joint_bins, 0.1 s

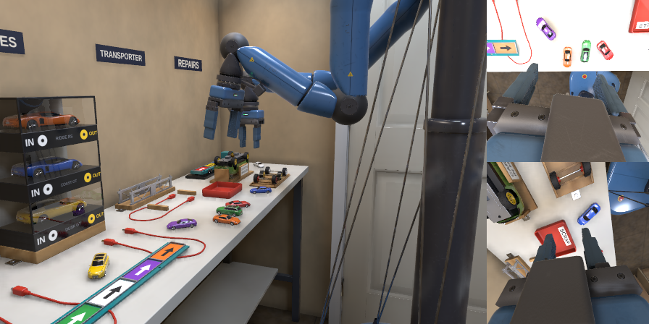R joints -39 35 59 0 -94 110, 514 135 167, 0 0 -100, -95 -32 0, 46. L joints 41 -9 133 0 -114 -24, 312 413 244, 14 11 -98, 29 -96 -7, 94. Torso joints 818. Base. Camera -487 1014 356, 75 -64 -19, -65 -76 -1

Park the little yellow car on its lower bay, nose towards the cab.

127 129 125 128 129 129 125 130 129 127 129 128 127 255 128 129 132 130
